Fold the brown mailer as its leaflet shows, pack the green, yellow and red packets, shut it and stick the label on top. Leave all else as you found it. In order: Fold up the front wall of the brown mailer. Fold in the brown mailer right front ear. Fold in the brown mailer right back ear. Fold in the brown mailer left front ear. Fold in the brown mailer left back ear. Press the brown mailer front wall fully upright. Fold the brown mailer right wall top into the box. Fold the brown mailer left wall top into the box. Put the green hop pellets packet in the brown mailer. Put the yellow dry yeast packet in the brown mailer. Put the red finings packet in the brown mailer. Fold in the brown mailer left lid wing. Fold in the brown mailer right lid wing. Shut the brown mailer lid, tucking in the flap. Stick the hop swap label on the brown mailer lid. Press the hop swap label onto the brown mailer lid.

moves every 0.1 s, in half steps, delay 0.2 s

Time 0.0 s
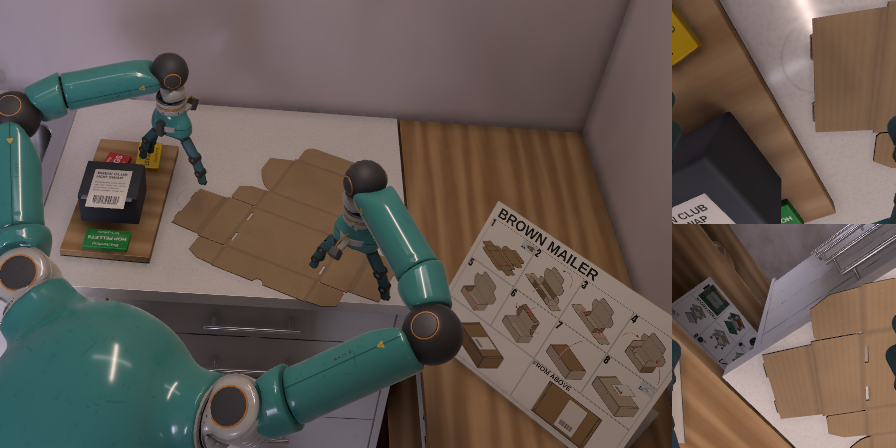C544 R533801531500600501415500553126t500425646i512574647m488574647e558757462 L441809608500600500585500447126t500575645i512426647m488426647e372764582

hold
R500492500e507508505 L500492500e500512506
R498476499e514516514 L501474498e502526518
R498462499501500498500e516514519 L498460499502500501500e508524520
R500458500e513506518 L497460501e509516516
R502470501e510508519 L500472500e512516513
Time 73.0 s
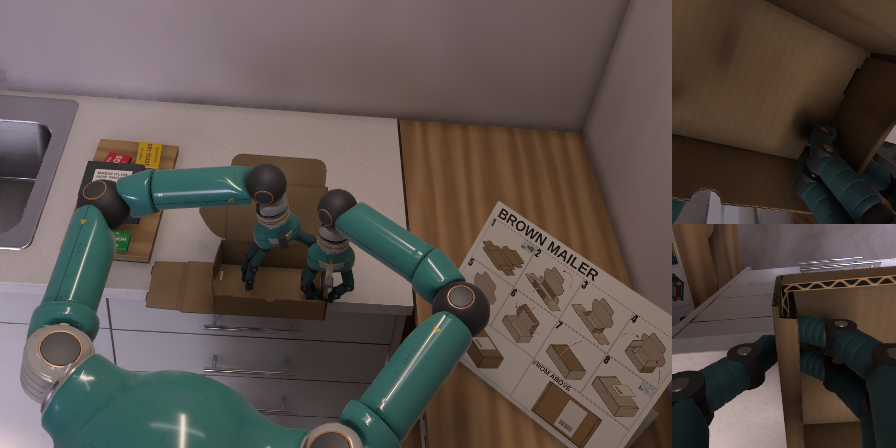C544 R523827540500600500400500502005t500491644i512514646m488514646e574769484 L503816545520598507592479534126t500581642i512420643m488420643e419779542

L500512496
L499522491
L498526495
L496524499
L494526500
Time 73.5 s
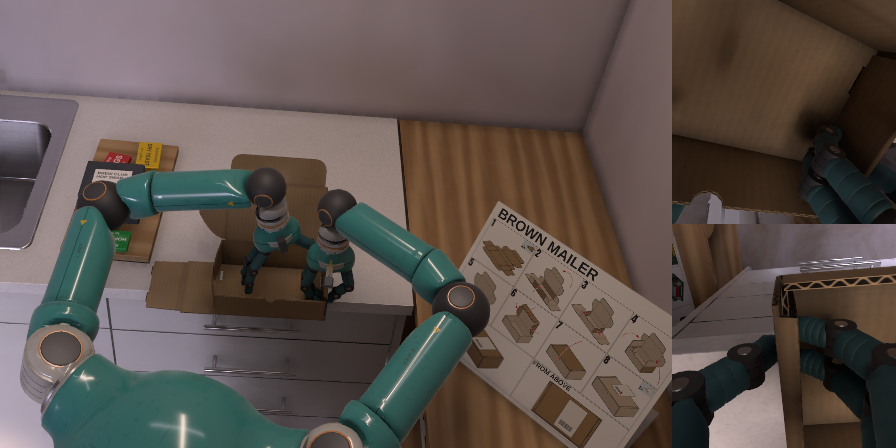C544 R523827539500600500400500502005t500491644i512514646m488514646e574769484 L503819544520598507592479533126t500582642i512420643m488420643e418781542

L493530502
L493534502t500495503
L493538502t500492505
L492540504497498509500t500488507
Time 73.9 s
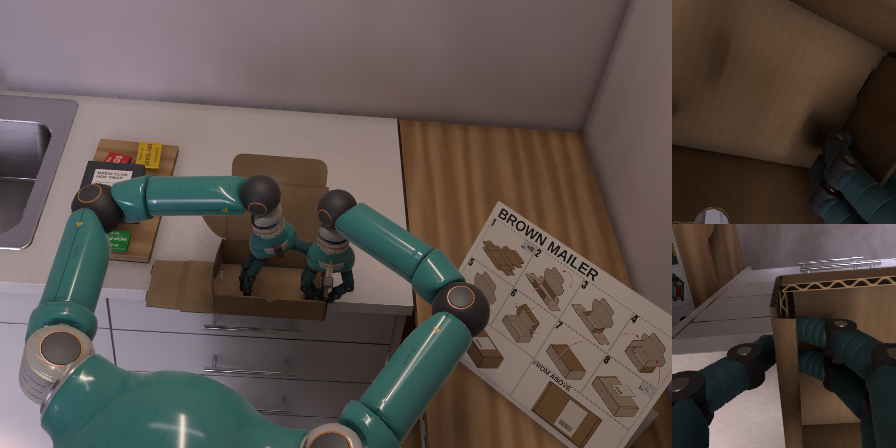C544 R523827539500600500400500502005t500491644i512514646m488514646e574769484 L502822544523597508591475533126t500589637i512420643m488420643e415783543

L495540502t500486508
L497538503t500484508
Lt500482509
Lt500479510i500499500
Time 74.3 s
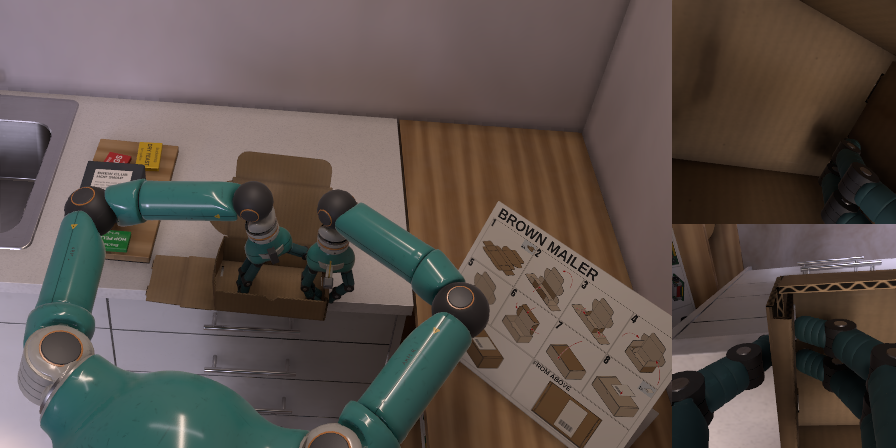C544 R523827539500600500400500502006t500491644i512513646m488514646e574769484 L501824544527596510590472533126t500592636i512420643m488420643e412784543

Lt500477511m500499500
L499534502t500475512i500499500
L499538502t500474512
L497542501t500472512
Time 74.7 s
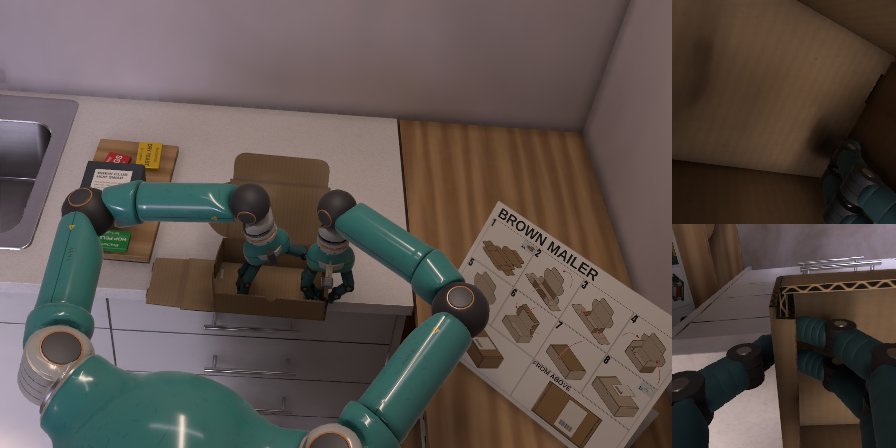C544 R523827539500600500400500502005t500491644i512513646m488514646e574769484 L501824544527596510590471532126t500591636i512419643m488419643e412785543

L495546502t500470512i500499499
L495548502t500468513m500501500
Lt500467513
Lt500465514
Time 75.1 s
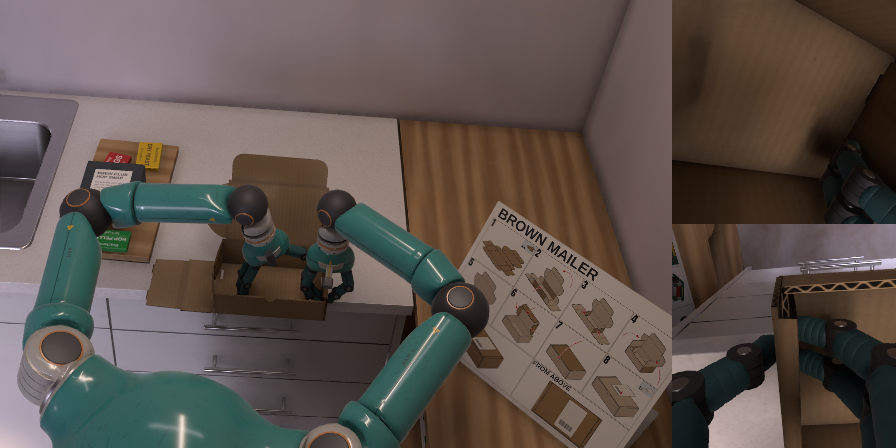C544 R523827539500600500400500502006t500491644i512514646m488514646e574769484 L501825544529595511589469532126t500591636i512419643m488418643e411785543

Lt500463514
Lt500461514
R503502503 Lt500459514
Lt500458514
R501502503 Li500501500m500502501
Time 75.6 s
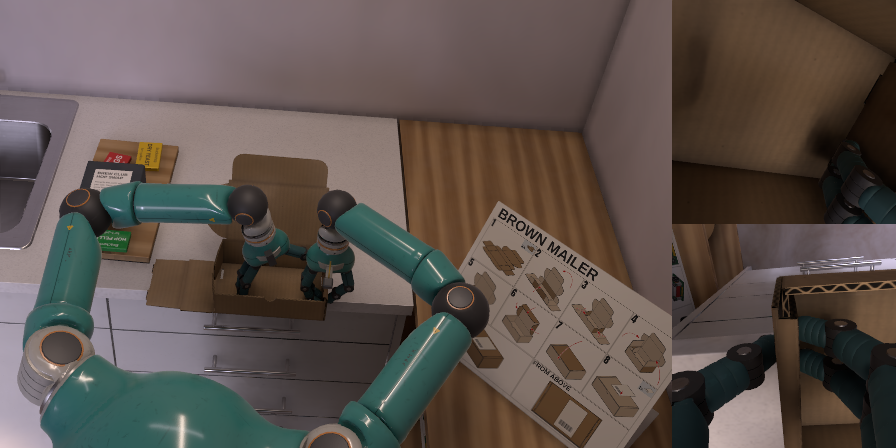C544 R523827539500600500400500502005t500491644i512514646m488514646e574769484 L501825544529595511589469532126t500590637i512418642m488418642e411785543

Lt500458514i500501501
R503502503 Lt500458514m500503502
Lt500457513
Li500502501m500504502
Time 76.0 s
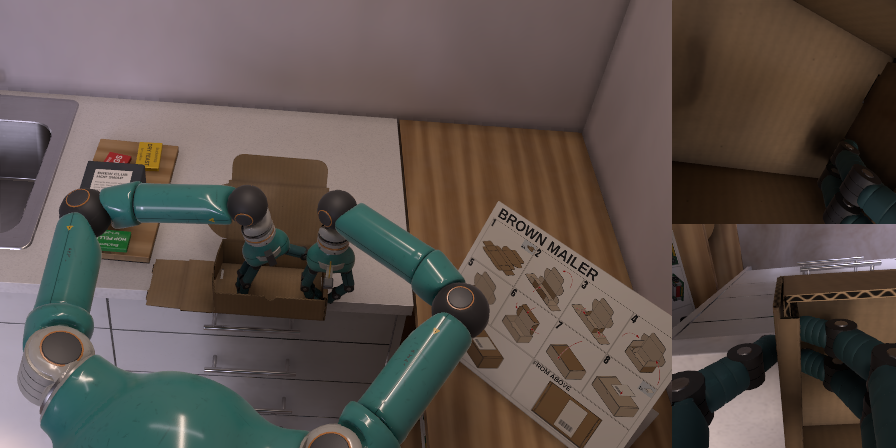C544 R523827539500600500400500502005t500492644i512514646m488514647e574769484 L501825544529595511589468532126t500589637i512418642m488418642e411785543

hold
Rt500505497 Lt500457513m500504502
Rt500503499i500498500m500497500 L502522501489500524500t500457512i500502501m500504502
R500502504t500499500i500501500m500500499 L512480502489502524500t500457512
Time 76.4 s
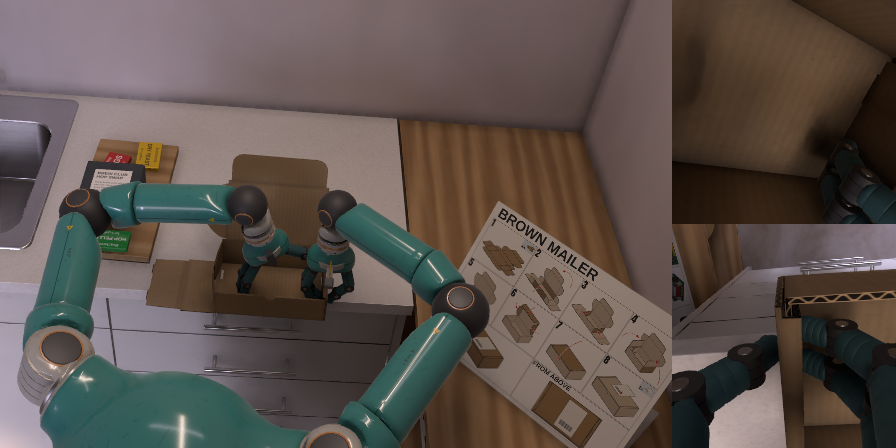C544 R523827539500600500400500502005t500492644i512514646m488514647e574769484 L501825544530595512589468532126t500588638i512418642m488418642e411785543

Rt500498500i500502500m500501500 L501448498m500501500
Rt500497500i500503499m500503499 L470434489492504516500t500470507i500499500m500498499
Rt500496500i500504500m500504500 L440432482t500514498
Rt500489501i500508500m500509500 L416450473497504503500t500530493
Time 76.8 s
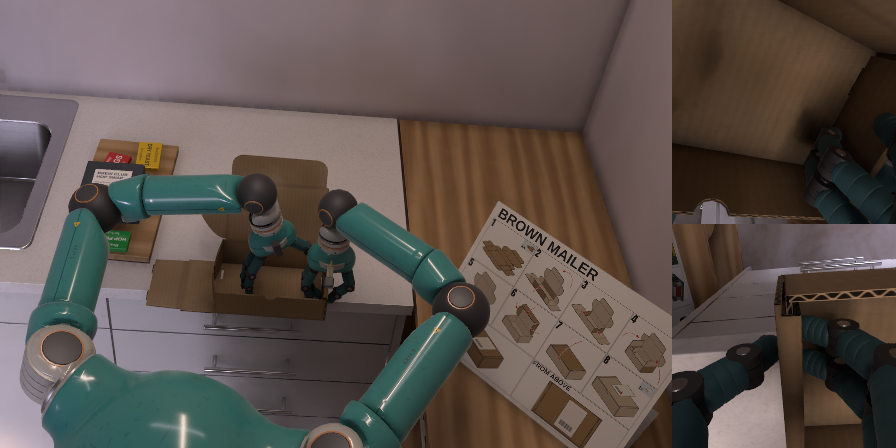C544 R523827540499600500400499502009t500490644i512516647m488516647e574769484 L501817544523597508592476532113t500551650i512420643m488421644e414779542

R499488497t500480501i500516500m500516500 L404466471497504501500t500529492
R499466497t500474501i500522500m500522500 L401474474497504501500t500517494
R498452499t500477501i500519500m500519500 L400484478498506499500t500507497
R498450499m500512500 L396494483498506499500t500503498
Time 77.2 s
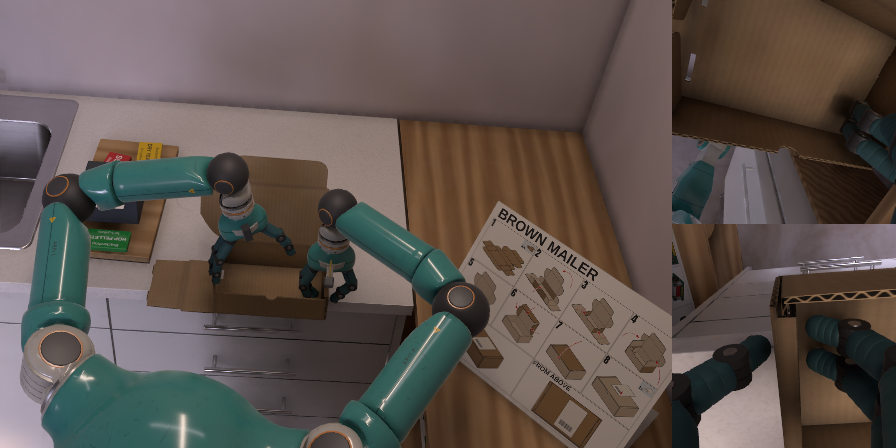C544 R523825540500600500400500502035t500475645i512527647m488528647e573767484 L483806539522597506593477530126t500577644i512418643m488419643e397775539

R498452499t500493500 L394500486496504499500
R500454500t500497500 L395500489496504499500e386490439
R481460512 L395504489498504499500e389484425
R451472529 L393510488498506499500e392486411
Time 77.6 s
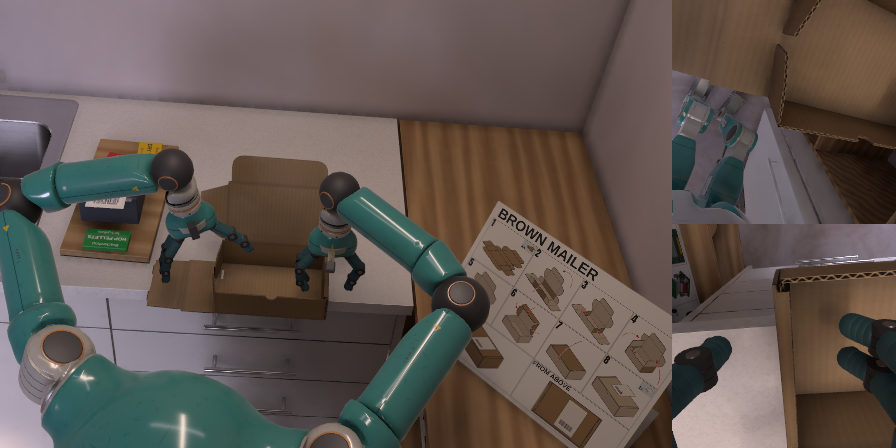C544 R523814539499600500400499502068t500457645i512542647m488542647e572763483 L460804535524597504593476527126t500582642i512419643m488419643e373774529

R429496536501498498500 L396526487498506499500
R424522532e437504538 L402538489499504497500
R442552519e460518528 L407548487499504497500
R467574507e485528518 L407552485498504499500
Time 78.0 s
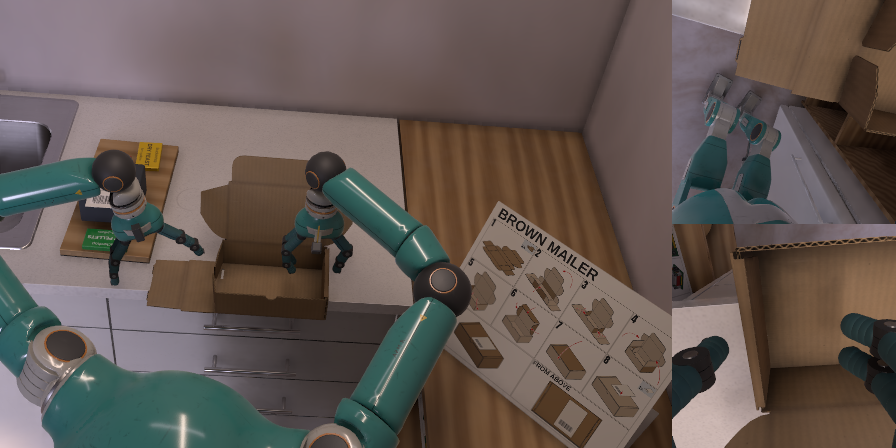C544 R511810545500600500400500501069t500456646i512543647m488543647e560762491 L437808532525597502594475523126t500582641i512419643m488419643e351769506

R487578500 L409552486498506499500
R496570499 L411550488
R500550500 L435536491500504500500
R500530500 L472516496
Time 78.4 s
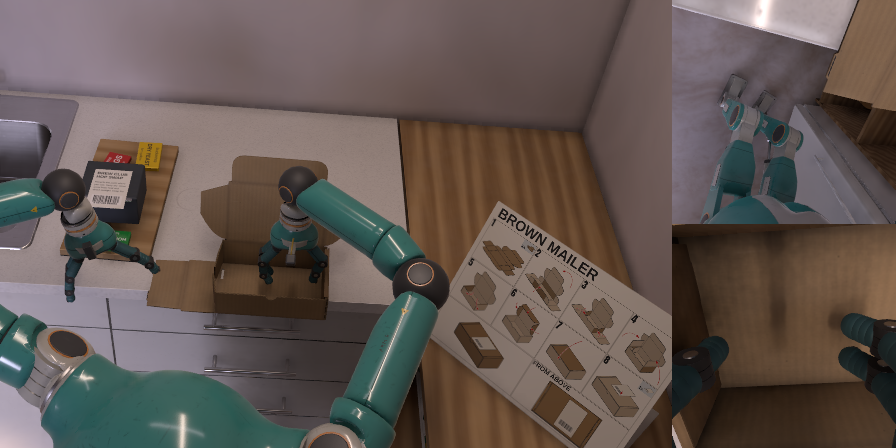C544 R505825547500600500400500502069t500456646i512543647m488543647e558769494 L418819529527596500594473521126t500582641i512419643m488419643e343758479

R502520501
R502522501
R502524501
hold
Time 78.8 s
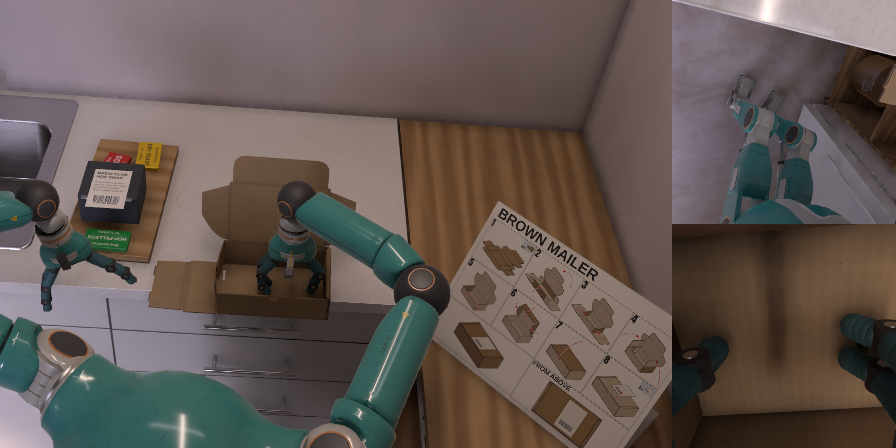C544 R504829547499600501400499501069t500456645i512542646m488542646e559770494 L412823528528596500594473519126t500582641i512419643m488419643e343757476

Ri500502501
Rm500502501
Ri500503501
Rm500503501
hold
L502500505
hold
Ri500504502 L500502504
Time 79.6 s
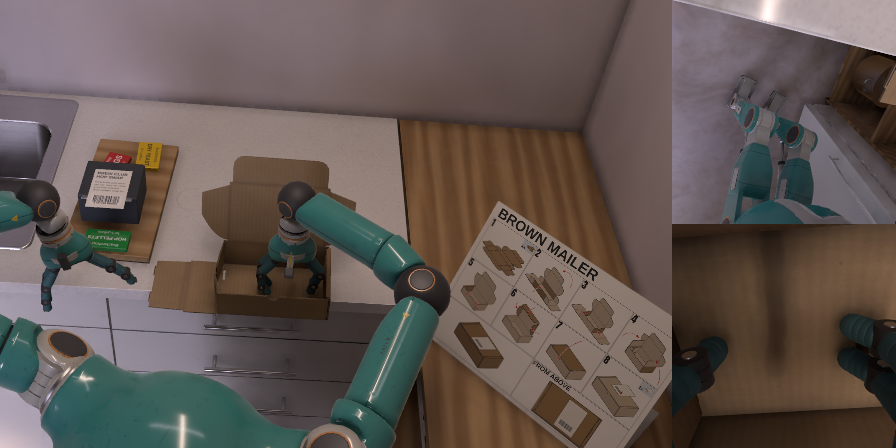C544 R504829547499600501400499501069t500456645i512542646m488542646e559771494 L412823528527596500594473519126t500582641i512419643m488419643e343757476

Rm500504501
Rt500500501
Ri500505501 L504508501t500495504i500508504m500505503
L510540502500498500500t500488504i500515504m500512504
L519572501t500487503i500515503m500512503
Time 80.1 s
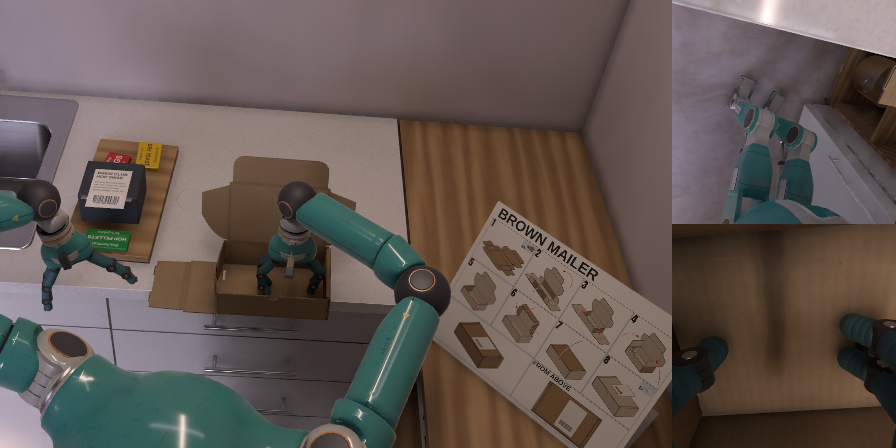C544 R504829547499600501400499501069t500456646i512542647m488542647e559771494 L412823529527596500594473519126t500581642i512420644m488420643e343757477

Ri500505501 L523582502500498500500t500490501i500511501m500510502
L525576501500498500500t500497500i500511500m500513500
L533556502i500511500m500512500
Rt500499500m500504500 L542530503501500498500t500496500i500511500m500512500
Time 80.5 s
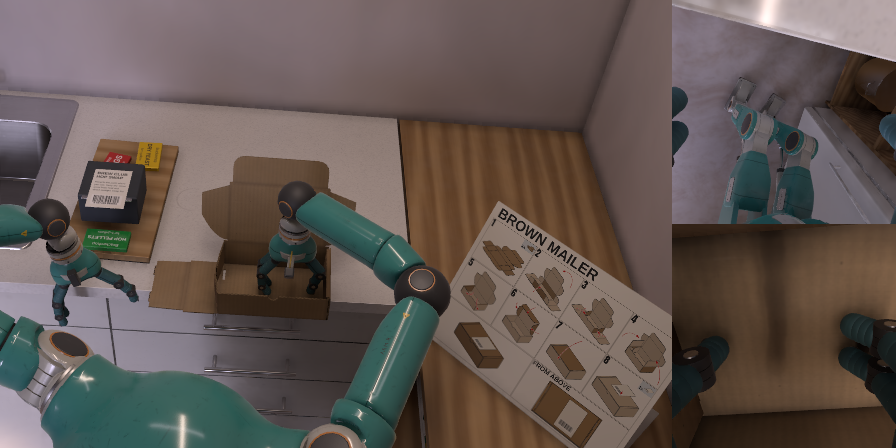C544 R505829547499600501400499501069t500456646i512542647m488543647e559770494 L416837528527596500594473521117t500568645i512436647m488433647e344760485

Ri500506501 L543490505502500490500t500491500i500511500m500512500
L545462506500500483500t500489500i500511500m500512500
L560456505500500477500t500494499i500511500m500512500
L573466506500500477500t500497499i500511500m500512500
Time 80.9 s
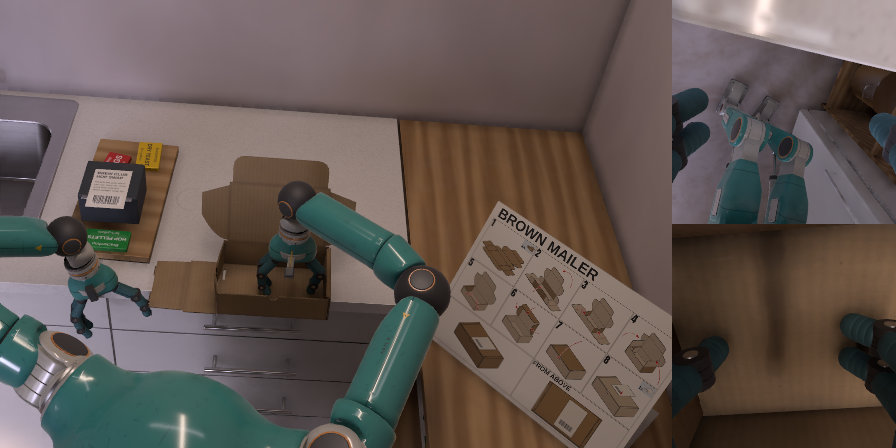C544 R504829547499600501400499501069t500456646i512542646m488543646e559771494 L423840528532595500593469521090t500556647i512449647m488449647e345763490

Ri500509501m500503501 L577474505499500485500t500498499i500510500m500510500
Rt500502500i500509501 L573476504500502494500t500493499i500505500m500505500
Rt500502500i500510501 L566468505501502503500t500491500i500503500m500503500
Rm500501501 L563460508501502509500t500490500i500502500m500502500
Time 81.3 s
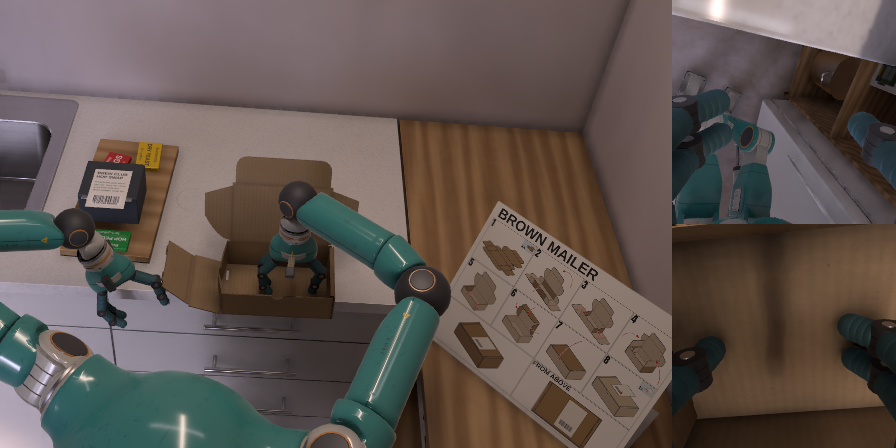C544 R505829547499600501400499501071t500454645i512541646m488545647e559771494 L439833529545589500587456521069t500548646i512462647m488462647e347768498

Rt500503500i500510501 L553454513501506513500t500493499i500509499m500509499e553536586
Ri500511501m500500501 L544448519504512518500t500481496i500518497m500518497e561522582
L532444523506518517500t500499500i500499500m500499500e562508568
Rt500503501m500499501 L524444526508520514500
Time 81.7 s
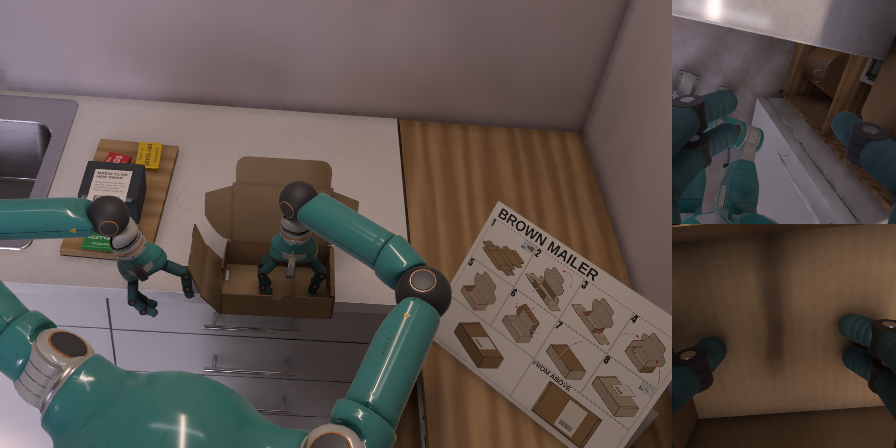C544 R505829547499600501400499501071t500455645i512541646m488545647e559771494 L451824530538592500591462517052t500537645i512467646m488467646e357775516

Ri500511501m500498500 L521442529505518508500t500510502
L524450526502514505500t500507500
Rm500497500 L542470518t500505500
Ri500512500 L558494511
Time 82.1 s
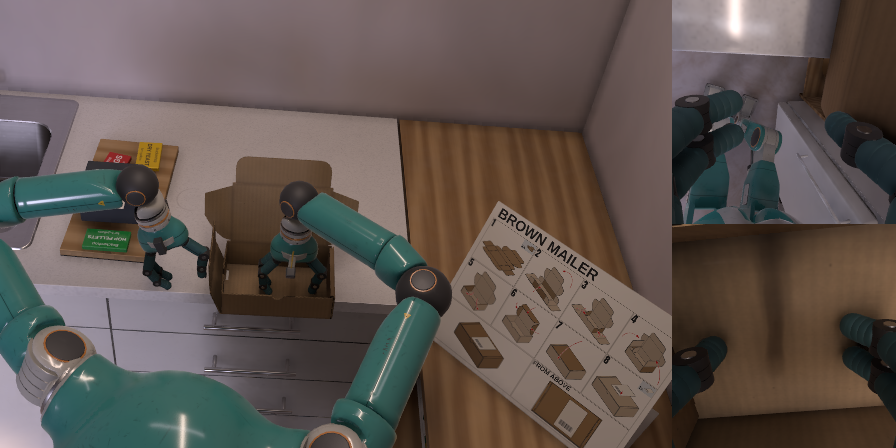C544 R505829547499600501400499501071t500455646i512542647m488545647e559770494 L456811536530595500595470503054t500537646i512465647m488465646e368775526

Rm500497500 L562518506501500496500
Rt500504500m500496500 L556534504502500494500t500501500
Rt500503500i500503501m500498500 L544544503500500494500
Rt500510499i500493500m500494500 L533544504498500493500
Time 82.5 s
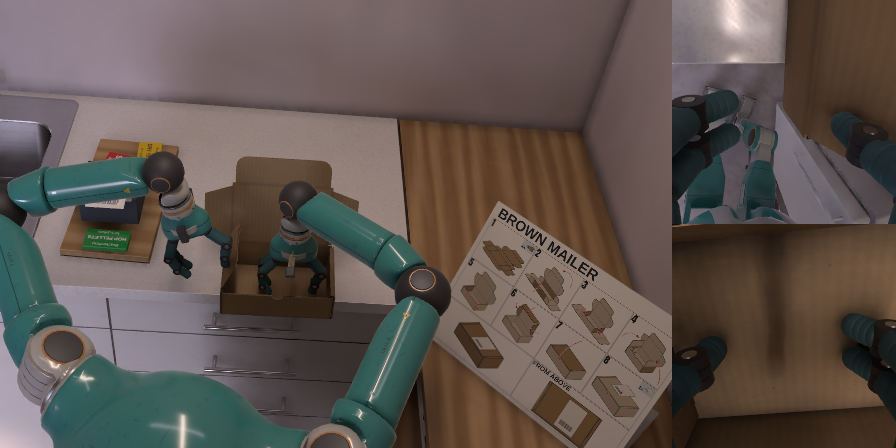C544 R505829547499600501400499501073t500455646i512545646m488545647e559770494 L468811537531595500595469500056t500537645i512464647m488464646e379778533

Rt500517498i500486499m500488499 L518528503500500496500
Rt500520497i500483499m500486499
Rt500515498i500487499 Lt500502501
Rt500505500i500493500m500497500
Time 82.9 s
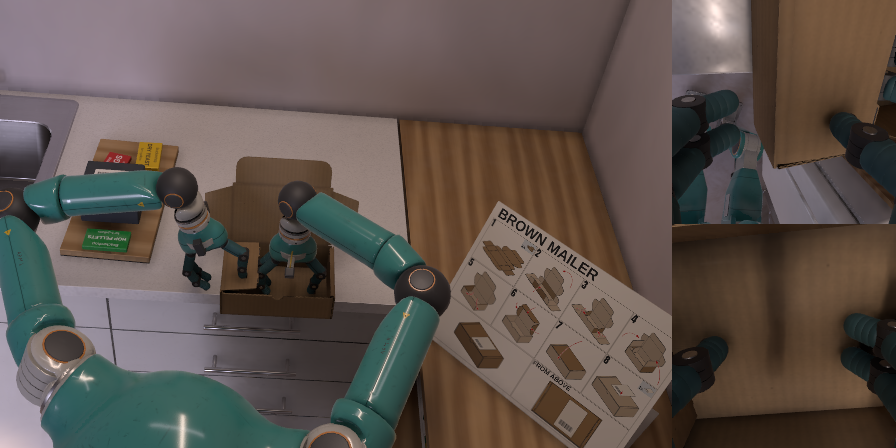C544 R505829547499600501400499501063t500460645i512542646m488539646e559771494 L473817537535594500594465500056t500538645i512464647m488464646e380781535

R506522500497500497500t500495502i500498501m500502501 Lt500502502
Rt500492502i500499501m500504501 Lt500500501i500502500m500501500
Rt500491502i500500501m500505501 L512510502t500496500i500505500m500505500
Rt500490502i500501501m500506501 L528512504500498506500t500495500i500505500e535496515
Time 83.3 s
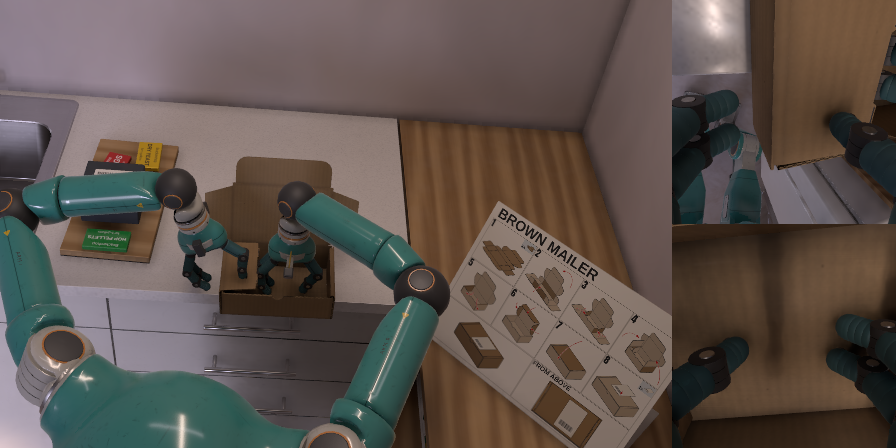C544 R504829547499600501400499501050t500470644i512539646m488535646e559771494 L473817537535594500594465500056t500537646i512464647m488464646e380781534

Rt500489502 L529520502499498515500t500496500i500505500m500505500
Ri500502501m500506501 L520530503497500525500t500497501i500505500m500505500
R504524500i500502500 L511540504497500531500t500499502i500501500m500501500
Rt500490501 L506530502501500532500m500499500
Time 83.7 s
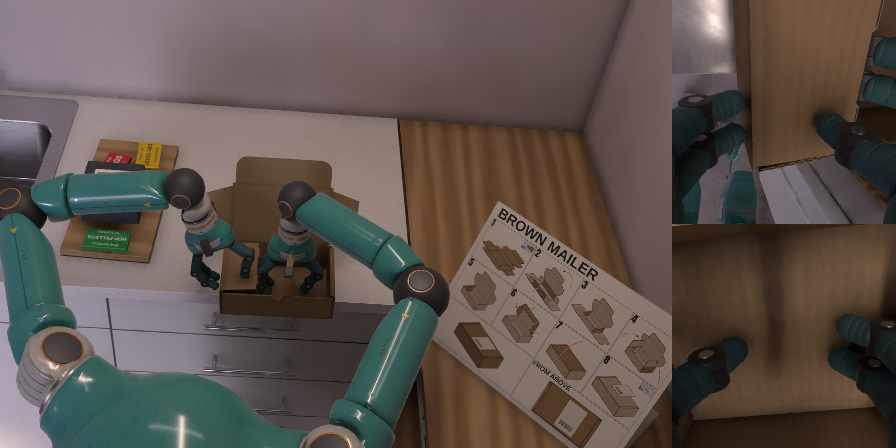C544 R504829547498600501400498501054t500468644i512540646m488537646e559771494 L477818537530595501595470501043t500529644i512469647m488469646e388780538

L501528503500500530500t500497500i500506499m500505499
Rt500490501 L499528502499500525500
L495522502499500521500t500497500i500507499m500506500
Rm500505501 L493516502499500515500t500497499m500504500
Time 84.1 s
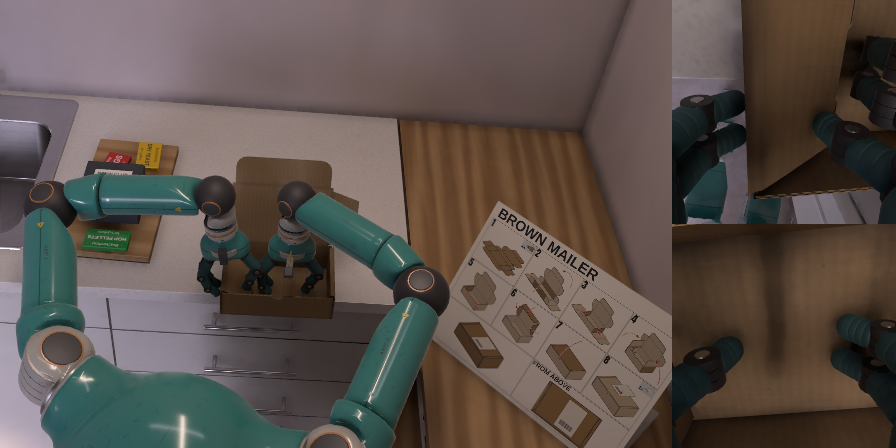C544 R504829547499600501400499501057t500465644i512540646m488538646e559771494 L478824538510600500600490501038t500526645i512471647m488470646e399780541

L493512502501500509500t500496500m500504500
L493510502500500504500t500496500i500503500m500503500
L492506504i500503500m500503500
L490504503t500497500i500503500m500503500
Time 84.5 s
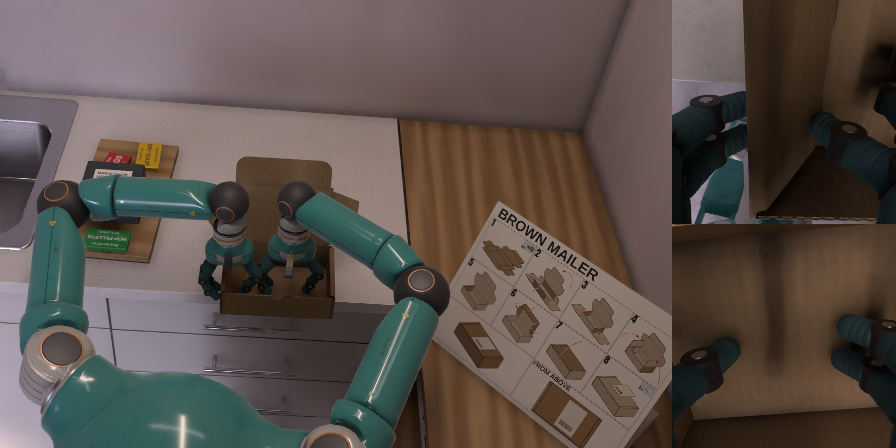C544 R504829547499600501400499501058t500464644i512540646m488538646e559771494 L476827537501600501600499501030t500523644i512476646m488476646e402780541

L490502503t500496499i500503499m500503499
Ri500502501 L492502504i500503500m500503500
Lt500494499i500503500m500503500
Lt500493498i500503499m500503499
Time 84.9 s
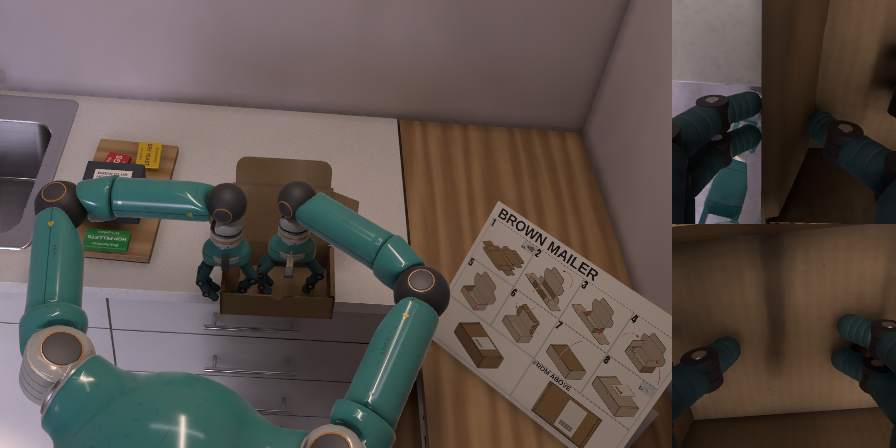C544 R504829547499600501400499501058t500464644i512540646m488538646e559771494 L475827537501600500600499501026t500523645i512479646m488479646e400780541

R499502502500500500500 L501502503500500500500t500491498i500504499m500503499
Lt500490497i500504499m500504499
Lt500491497i500504499m500504499
L497500501t500491498i500506499m500506499
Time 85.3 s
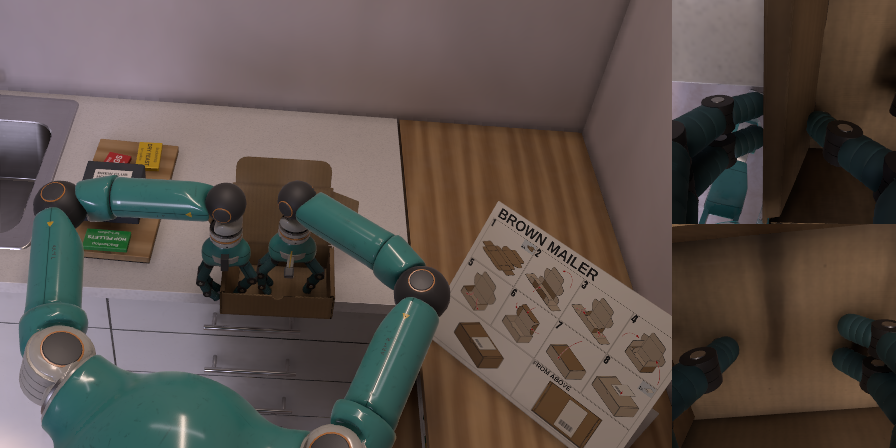C544 R504829547498600501400498501064t500460645i512542647m488541647e559771494 L475827538501600500600499501021t500520645i512482645m488482645e400780541

Lt500490497i500507498
Lt500489497i500508498m500507498
R504510500498500499500 L498502499t500488496i500509498m500508498
R507520498497500497500 L494500498499500502500t500487495i500509497m500509497
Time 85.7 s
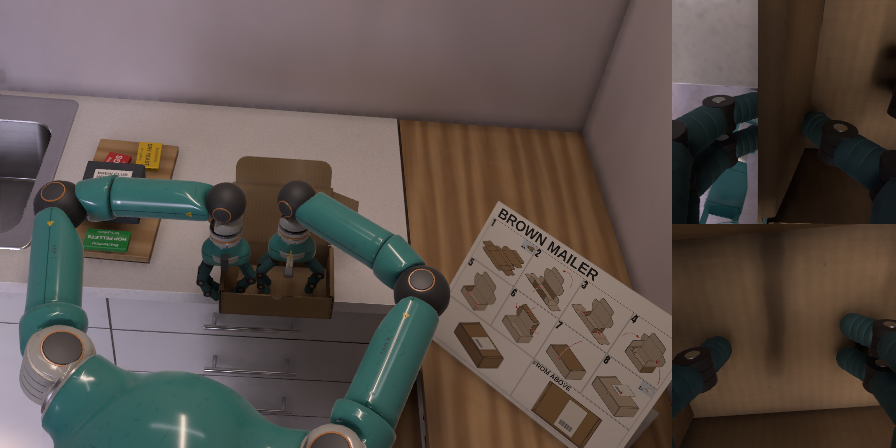C544 R504829547499600501400499501066t500458645i512542647m488541647e559771494 L475827538501600500600499501019t500519645i512483645m488482646e400780541

R507526498 L494500498t500486495i500510497m500509497
R507526498 L494502498t500484494m500509497
Li500510497m500509497
R505526498 L496500499t500482493m500509497
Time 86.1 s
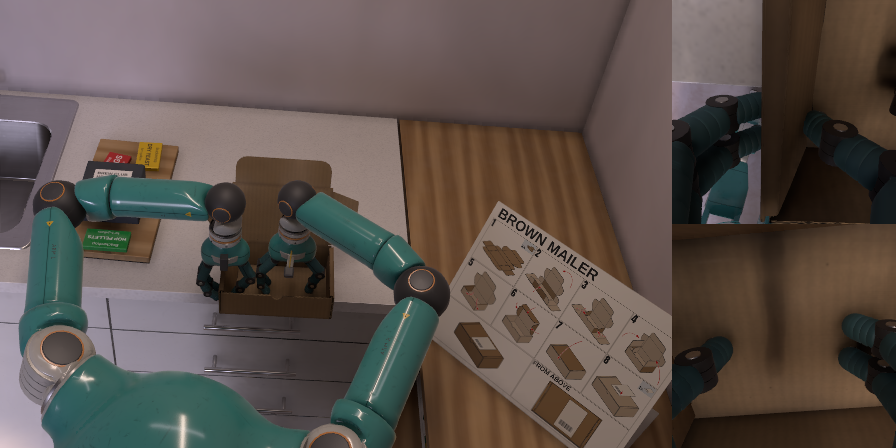C544 R504829547499600501400499501067t500459645i512543646m488543646e559771494 L474827538501600500600499501018t500520645i512484646m488484645e400780541

Lt500481492i500510496m500510496
L496498499i500511495
Lt500480491i500512495m500511496
L496496499
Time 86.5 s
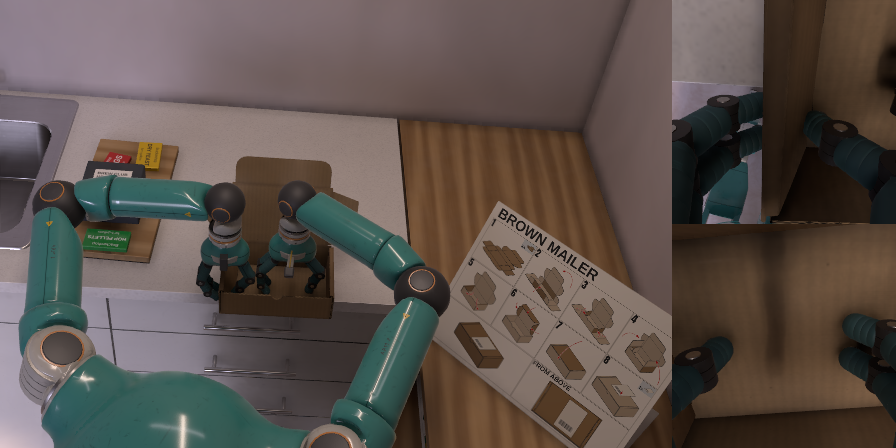C544 R504829547499600501400499501067t500459645i512543646m488543646e559771494 L474827538501600500600499501018t500520645i512485646m488484645e400780541

Lt500478490i500512495m500512495
hold
L498496499t500477490i500514494m500513495
Li500515494m500514495
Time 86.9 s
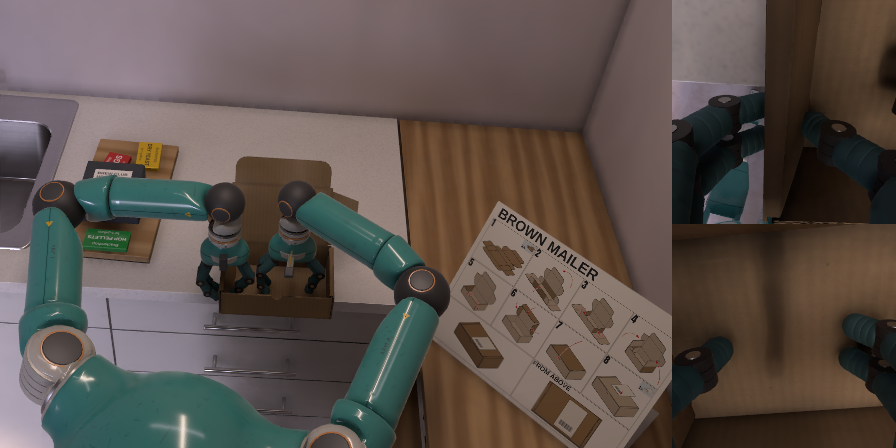C544 R504829547499600501400499501067t500459645i512543646m488543646e559771494 L474827537500600500600500501010t500514644i512487645m488487645e400780541

Lt500481491i500516493m500515494
Lt500483492i500517493m500516493
R500506504495502513500 L502494501500500496500t500485493i500515494m500514494
R495474513491502537500 L502494501499500491500t500489495i500511496m500510496
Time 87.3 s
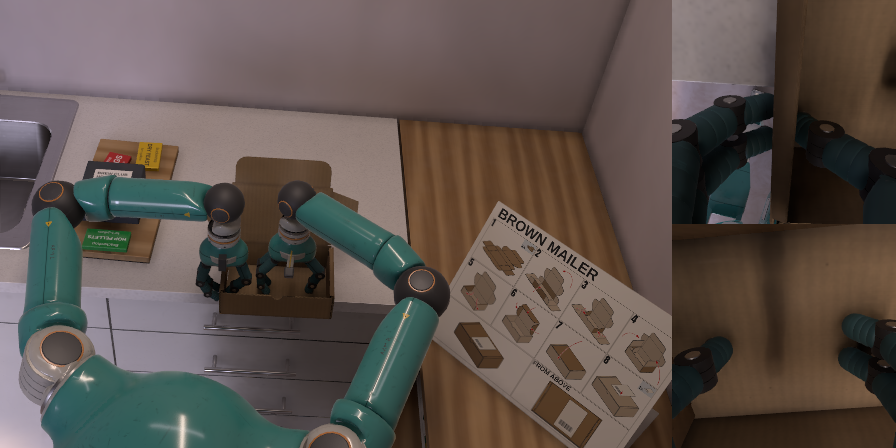C544 R504829547499600501400499501067t500459645i512543646m488542646e559771494 L474827537500600500600500501004t500510643i512489645m488489645e399780541

R484456520490502556500t500498501i500501500 L500498500499500491500t500492497i500508497m500507498
R476452519492504561500i500501500 L498502499499500491500t500493497i500507497
R460466515495506560500e524536494 L498504499500500489500t500495498m500505498
R442476513494506555500 L497502501502500490500t500495498i500506497
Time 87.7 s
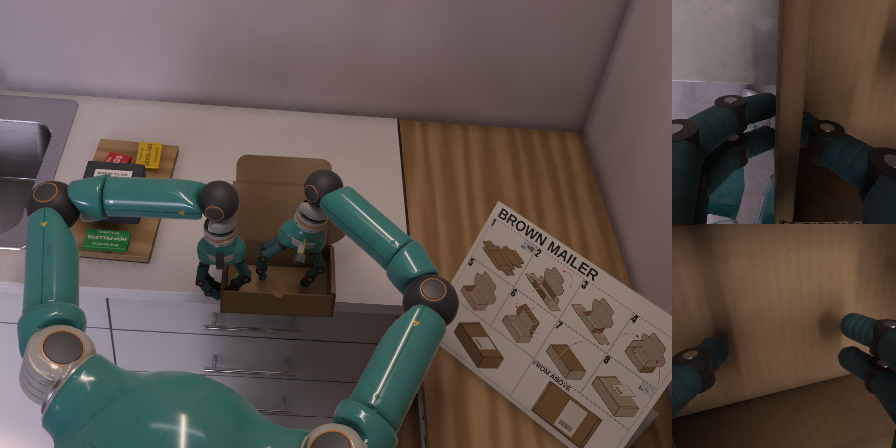C544 R500822550465593495407465504070t500456645i512543647m488543647e564777493 L474826537506600500600494501005t500511644i512489645m488489645e396781540

R430486510496504539500 L497502501501500492500t500496498i500505498m500504498
R426498504499502519500 Lm500503499
R442500500 Lt500495498
R473500498 Li500504499
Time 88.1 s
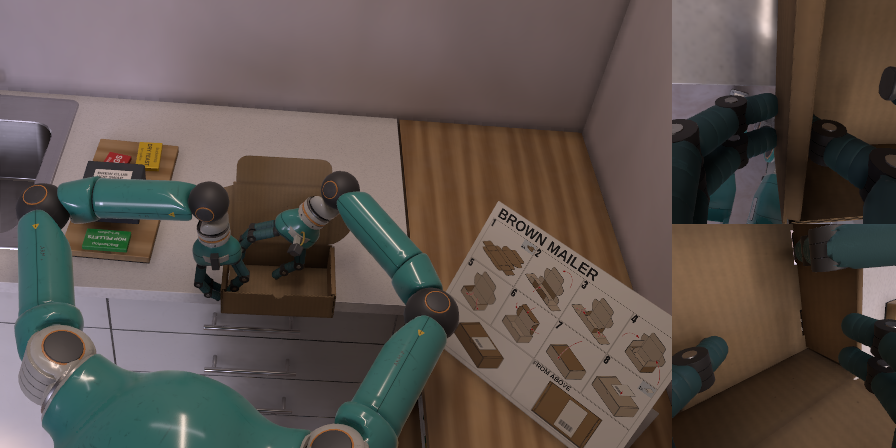C544 R484818552439579494421439508070t500456646i512543647m488543647e563784494 L474827537512599500599488501006t500512644i512489645m488489645e392781539

hold
R502502501 Lt500495499
hold
hold
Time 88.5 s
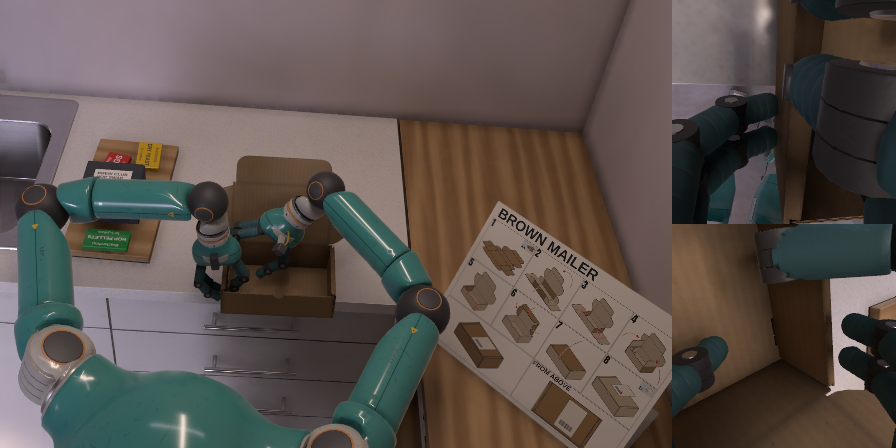C544 R482818552439579494421439508070t500456646i512543647m488543647e561784495 L474827537512599500599488501006t500512645i512489645m488489645e392781539

Li500505498
L499502497t500494498
hold
hold
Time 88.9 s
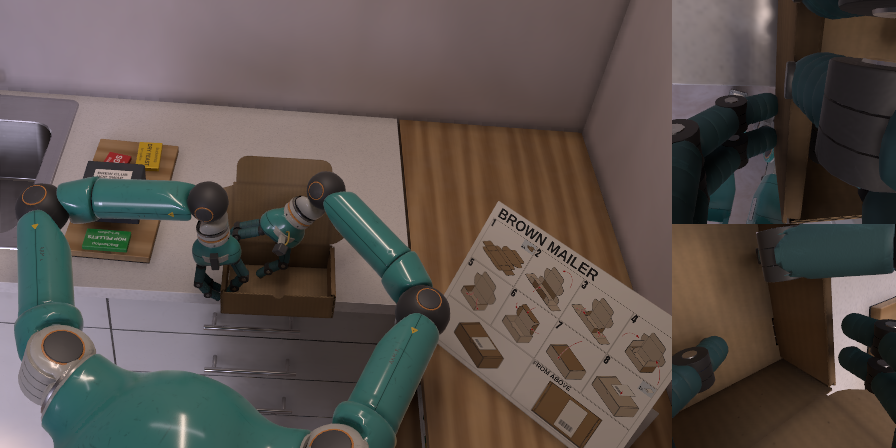C544 R482818552439579494421439508070t500456646i512543647m488543647e561784495 L474827537512599500599488501006t500512645i512489645m488489645e392781539

R501502498 L500500500
R500510496
R498518495498498499500
R503520497500498496500
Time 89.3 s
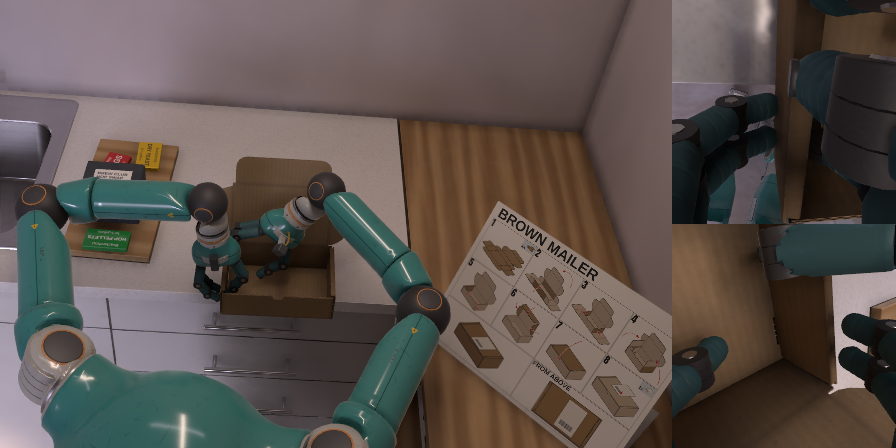C544 R482819551439579494421439508070t500456646i512543647m488543647e562785495 L473827537512599500599488501006t500512645i512489645m488489645e392781539

R507518498500500494500
R511522500499500491500e500492500
R511526500500500489500m500496500
R513530500499500487500i500496500m500492500
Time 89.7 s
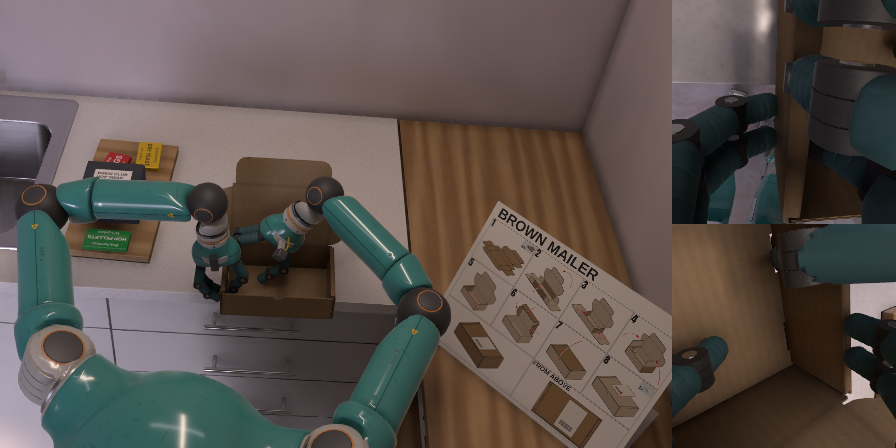C544 R483821551441581494419441507075t500456646i512547646m488549646e562784495 L474827537512599500599488501006t500512645i512489645m488489645e392782539

R513534500499500487500i500492501m500489501
R508534501i500489501m500485501
Ri500485501
Ri500482501m500481501
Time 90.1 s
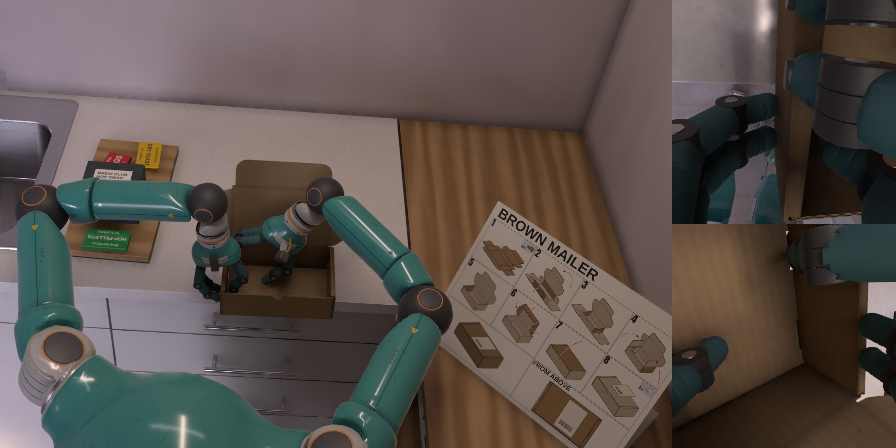C544 R485822551443582495418444506082t500456646i512554646m488556645e562784495 L473827537512599500599488501006t500512645i512489645m488489645e392782539

Ri500481501m500479501
Ri500479501m500477501
R506534500i500477500m500475501
R511542500i500476500m500473501
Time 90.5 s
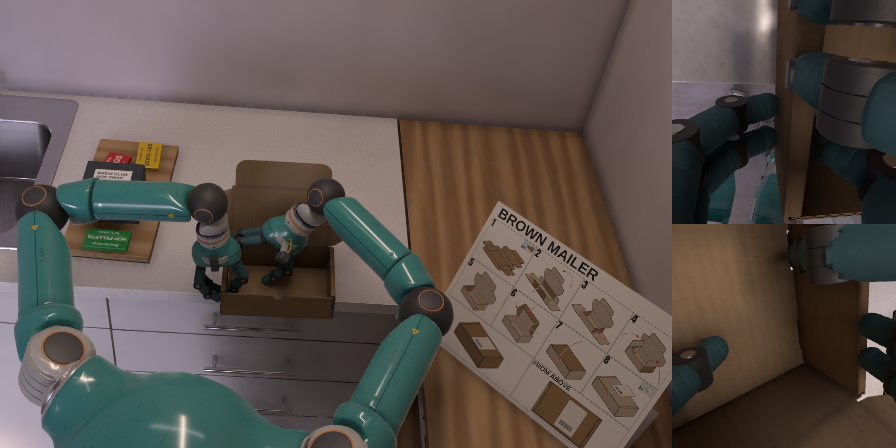C544 R485822551443582495418443506080t500456646i512552646m488554645e563784495 L473827537512599500599488501006t500512645i512489645m488489645e392782539

R511546500i500474500m500471500
Ri500473500m500469500
Ri500471499m500467499
Ri500469499m500465499
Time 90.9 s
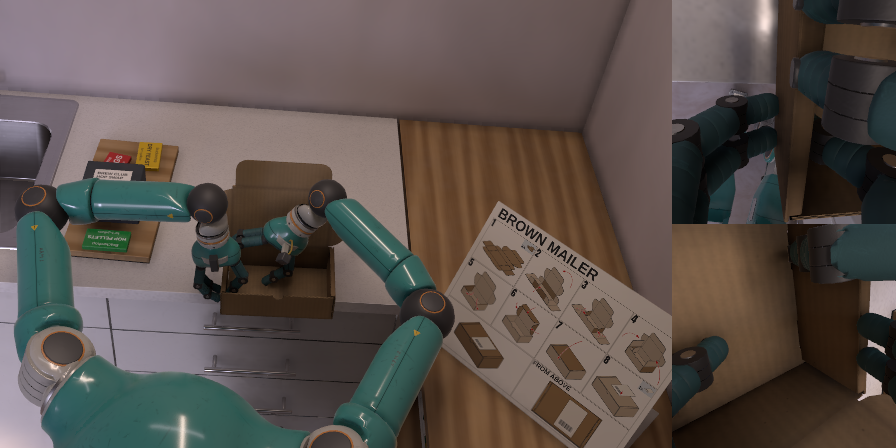C544 R485823551441581495419441506079t500456646i512551646m488553646e563785494 L473827537512599500599488501006t500513646i512490645m488489645e392782539

Ri500468498m500463498
Ri500467498m500462498
Ri500467497m500461497
Ri500466497m500460497 Lt500493497i500504499m500503500
Ri500466496m500460496
Ri500466496m500459495
Ri500465495m500459494
Rm500458494
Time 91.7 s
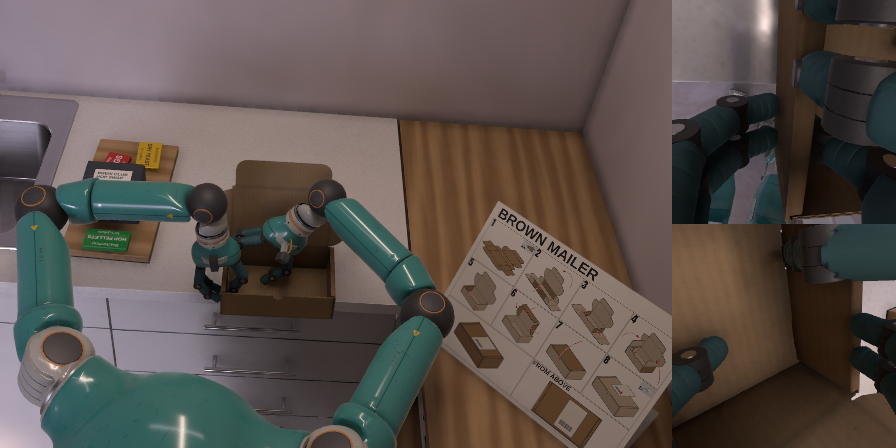C544 R484822551441580495420441505075t500456646i512547647m488549647e563785494 L473827537512599500599488501006t500513646i512490645m488490646e392782539

Ri500465494m500457493
Ri500464494m500457492
R517544500m500457492 Lt500490495i500506498m500504498
R520514499494500493500i500464494 Lt500484492i500510496m500509496
R527478497494500500500 Lt500479489i500513494m500512495
R549456495499500487500m500465491 Li500510495
